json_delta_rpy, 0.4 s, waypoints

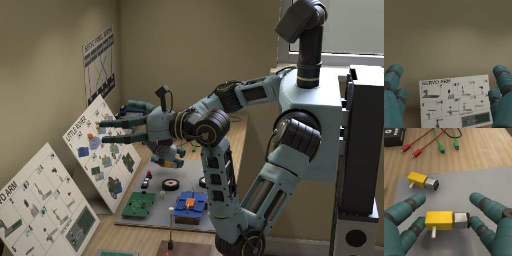R 514 -344 60, -6 -76 -64, -100 9 -1, 56, tips 19 -36 131, 19 36 131, -19 37 131, -19 -37 131. L 471 372 485, 98 -19 -7, -19 -98 3, 112, tips 19 66 131, 19 -66 131, -19 -66 131, -19 66 131. Base. Camera 81 1598 980, 17 -91 -37, -98 -18 0

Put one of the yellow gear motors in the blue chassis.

{"right": {"position": {"x": -12.6, "y": 4.2, "z": -1.3}, "rotation": {"roll": 9.5, "pitch": -0.8, "yaw": -32.7}, "thumb": {"thumb_x": 0.0, "thumb_y": 0.4, "thumb_z": 0.0}, "index": {"index_x": 0.0, "index_y": 1.0, "index_z": 0.2}, "middle": {"middle_x": 0.0, "middle_y": -6.5, "middle_z": -0.1}, "ring": {"ring_x": 0.0, "ring_y": 7.0, "ring_z": -0.4}}, "left": {"position": {"x": 0.1, "y": -0.2, "z": 0.0}, "rotation": {"roll": 0.0, "pitch": -0.1, "yaw": 0.0}}}
